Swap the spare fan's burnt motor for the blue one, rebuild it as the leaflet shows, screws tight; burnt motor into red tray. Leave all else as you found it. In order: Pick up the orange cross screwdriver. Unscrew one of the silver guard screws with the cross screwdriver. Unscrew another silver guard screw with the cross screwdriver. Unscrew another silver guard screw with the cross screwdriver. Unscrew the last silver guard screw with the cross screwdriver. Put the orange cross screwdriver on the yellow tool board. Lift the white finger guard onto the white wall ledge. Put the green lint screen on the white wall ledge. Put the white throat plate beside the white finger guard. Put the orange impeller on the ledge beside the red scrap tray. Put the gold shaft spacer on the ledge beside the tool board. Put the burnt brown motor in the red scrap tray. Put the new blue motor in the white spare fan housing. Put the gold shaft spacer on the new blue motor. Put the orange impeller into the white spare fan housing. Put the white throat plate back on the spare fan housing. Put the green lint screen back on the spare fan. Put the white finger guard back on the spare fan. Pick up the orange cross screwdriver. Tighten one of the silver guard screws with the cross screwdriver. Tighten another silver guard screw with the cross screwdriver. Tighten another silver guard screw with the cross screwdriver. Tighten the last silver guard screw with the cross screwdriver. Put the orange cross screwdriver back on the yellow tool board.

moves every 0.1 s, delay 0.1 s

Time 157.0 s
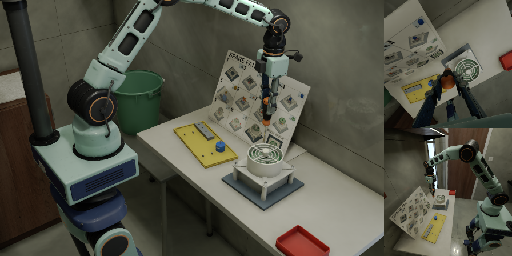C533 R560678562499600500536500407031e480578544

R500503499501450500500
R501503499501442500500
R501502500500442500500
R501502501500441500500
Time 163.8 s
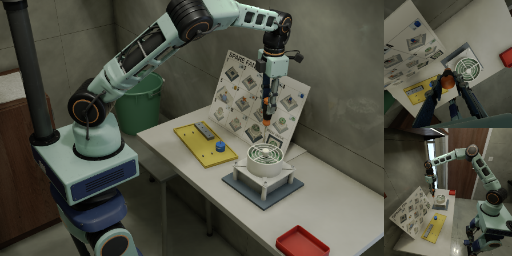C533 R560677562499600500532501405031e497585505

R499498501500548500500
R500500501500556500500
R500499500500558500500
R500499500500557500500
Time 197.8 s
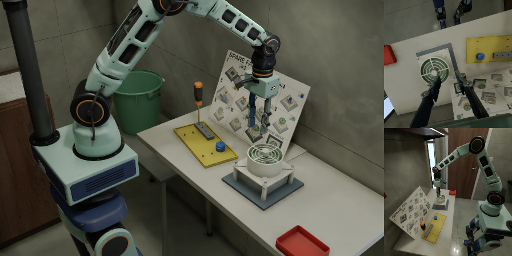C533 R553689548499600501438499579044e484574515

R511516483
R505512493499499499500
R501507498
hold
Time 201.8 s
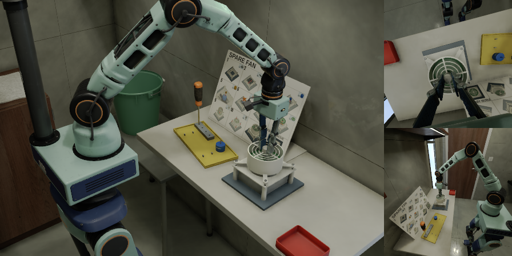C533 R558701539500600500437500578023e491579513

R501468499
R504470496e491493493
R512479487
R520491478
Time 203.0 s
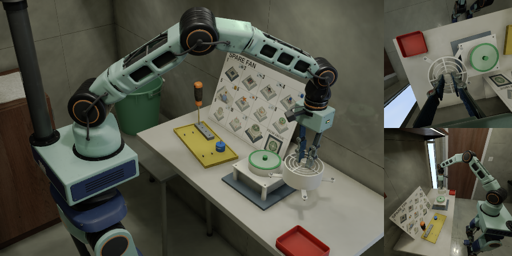C533 R585696511498600502438498578023e504595501

R517537482
R511537489
R506530495499501499500
R502521499
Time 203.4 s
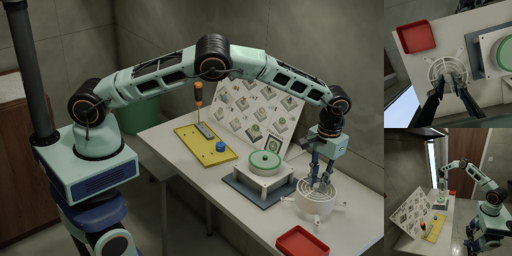C533 R593713502499600502438498578023e512609497

R500514501500500499500
R500511501
R500509500
R500508500
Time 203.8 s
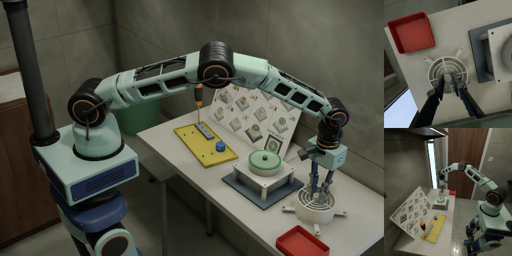C533 R594720502500600501438499579023e514613498

hold
hold
hold
R499501500500500500521
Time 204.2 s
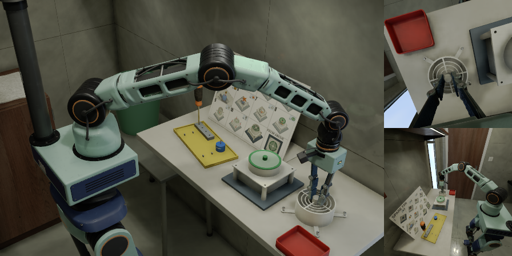C533 R594722502500600501438499579023e514614498

hold
R500501500
hold
hold
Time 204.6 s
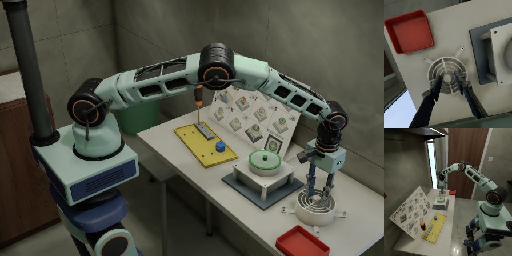C533 R593722502500600501438499579044e514614498

hold
hold
hold
R500493501
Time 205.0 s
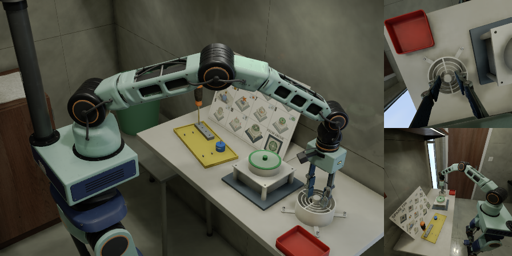C533 R593722502500600501438499579044e514614498

R499480501
R494470506
R485468516
R476473527
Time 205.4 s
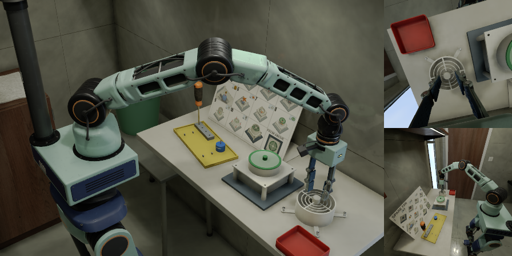C533 R592715503500600501438499579044e512609498

R468480534e480463510
R464485537
R464486538
R464486539
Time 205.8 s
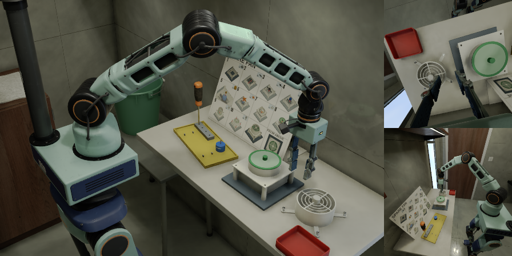C533 R579705516501600501438500579044e503592503

R464486538
R467490535
R472497529
R481504520
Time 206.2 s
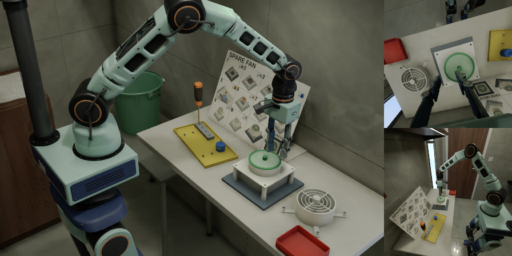C533 R564700533501600501438500579044e493581510

R490509511
R497509504
hold
R500501500
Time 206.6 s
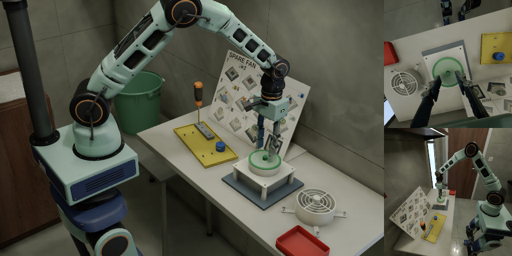C533 R558702539500600501438499579044e492580513

hold
hold
hold
hold
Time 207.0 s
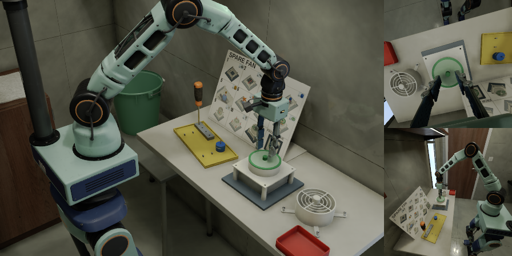C533 R558703539500600501438499579044e492580513

hold
R500509500500500500492
R500518500
R501518500
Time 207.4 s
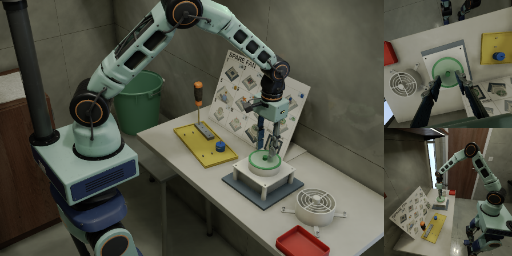C533 R558704539500600501438499579041e493580513

R500512500
R500505500
hold
hold
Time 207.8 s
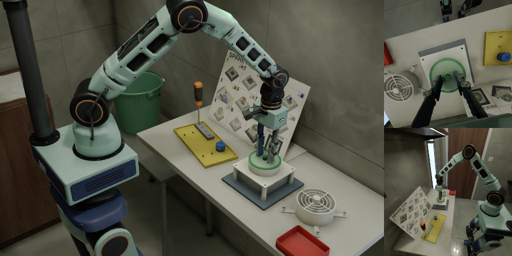C533 R558710539499600501438499579036e495583514

hold
hold
R500500499500500500464
hold
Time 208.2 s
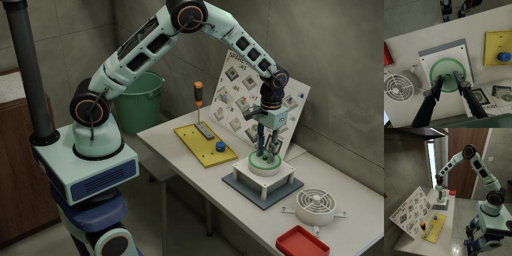C533 R558710539500600501438499579036e495583514

R500500500
hold
hold
hold
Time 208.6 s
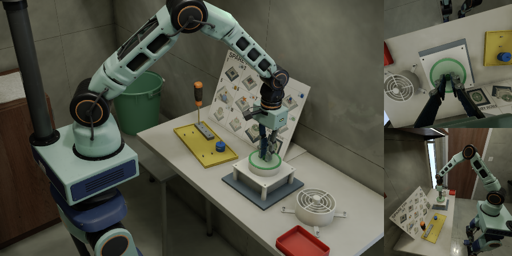C533 R558710539500600501438499579015e495583514

hold
hold
R498489502
R493479505
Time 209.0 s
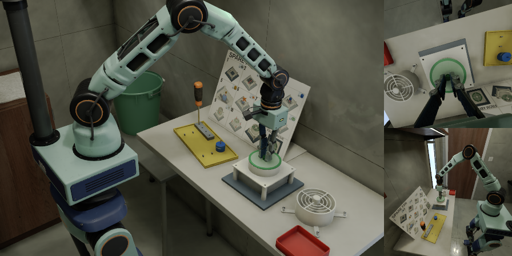C533 R558710539500600501438499579015e495583514

R481481515
R470491525
R464501530
R460507531
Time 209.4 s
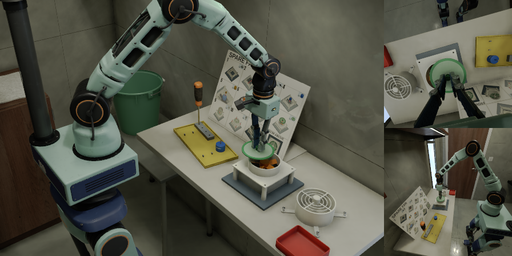C533 R550703545500600501438499579015e488577516

R460510531
R460510532
R461510532e491496514
R461511531
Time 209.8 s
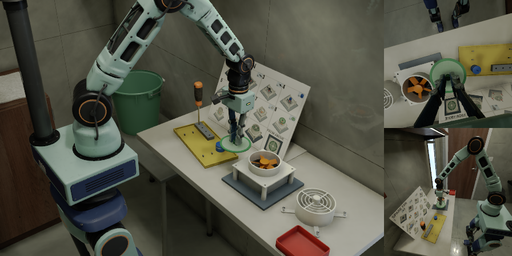C533 R533707559500600500438500579015e482573524

R460511531
R460510532
R461510532
R461510531
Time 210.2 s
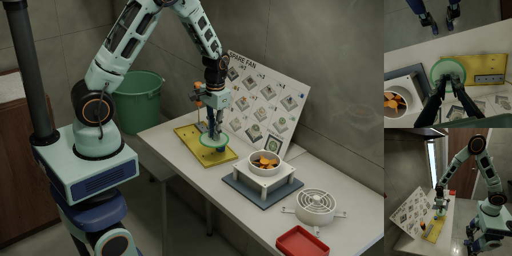C533 R515711572500600500438500579015e478572532

R460510531
R460510532
R460511531
R460511531
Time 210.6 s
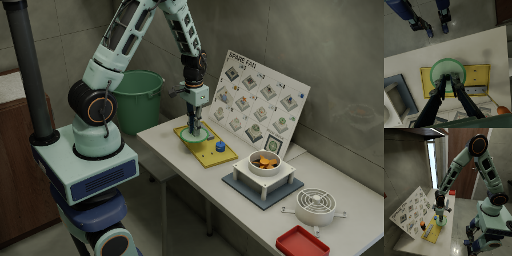C533 R497716586500600500438500579015e472573543

R460511532
R460510533
R460511531
R461512530
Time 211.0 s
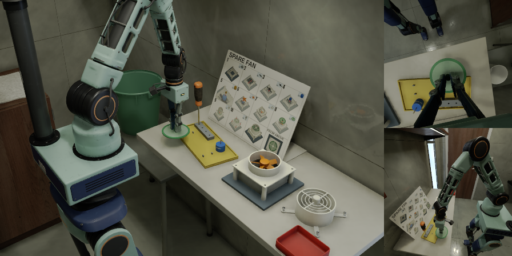C533 R479721600500600500438500579015e465576555

R464515529
R469518525
R479519516
R490517508
